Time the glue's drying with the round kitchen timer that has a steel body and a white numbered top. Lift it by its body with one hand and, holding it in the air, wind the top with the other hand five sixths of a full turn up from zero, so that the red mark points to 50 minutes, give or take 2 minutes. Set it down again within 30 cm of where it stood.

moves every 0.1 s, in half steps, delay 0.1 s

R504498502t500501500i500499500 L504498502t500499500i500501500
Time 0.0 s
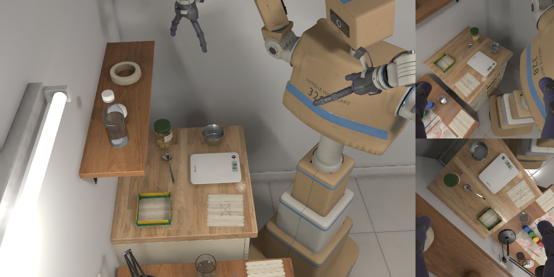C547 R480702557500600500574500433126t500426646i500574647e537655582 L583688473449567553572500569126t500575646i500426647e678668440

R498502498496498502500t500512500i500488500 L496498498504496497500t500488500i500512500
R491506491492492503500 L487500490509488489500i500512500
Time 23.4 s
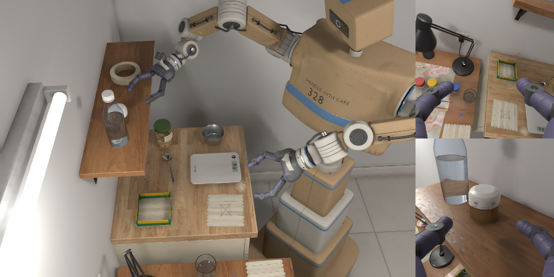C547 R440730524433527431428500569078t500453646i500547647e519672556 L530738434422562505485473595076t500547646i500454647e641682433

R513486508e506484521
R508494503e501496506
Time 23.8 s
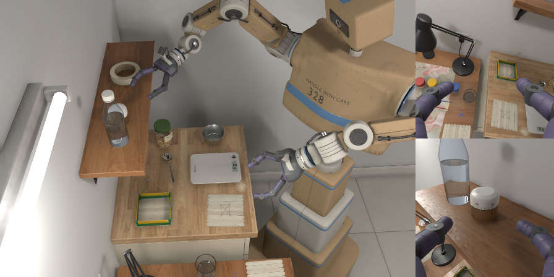C547 R441729525434528430428500569078t500453646i500547647e520669559 L529738434422562505485473595076t500547646i500454647e641682433

hold
hold
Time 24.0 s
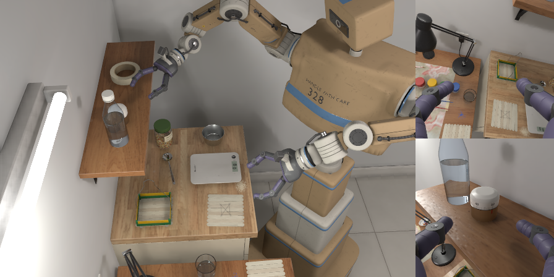C547 R441729525434528430428500569078t500453646i500547647e520669559 L529738434422562505485473595076t500547646i500454647e641682433

L504496500
hold
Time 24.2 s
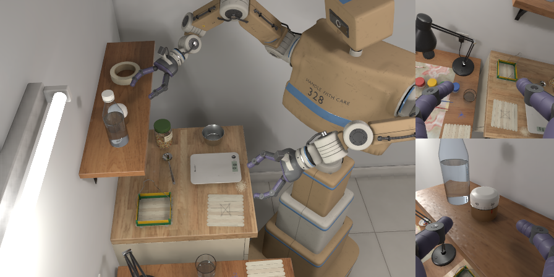C547 R441729525434528430428500569078t500453646i500547647e520669559 L530737434422562505485473595076t500547646i500454647e641682433

hold
hold
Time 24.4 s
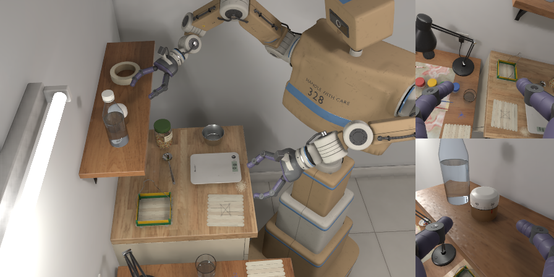C547 R441729525434528430428500569078t500453646i500547647e520669559 L529737434422562505485473595076t500547646i500454647e641682433

hold
hold
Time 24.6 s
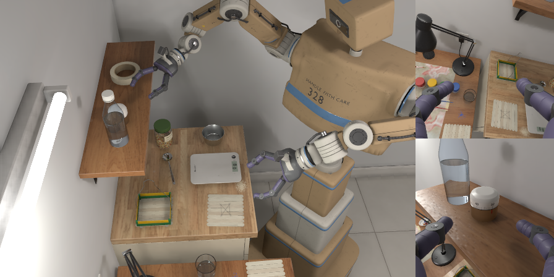C547 R441729525434528430428500569078t500453646i500547647e520669559 L529737434422562505485473595076t500547646i500454647e641682433

done
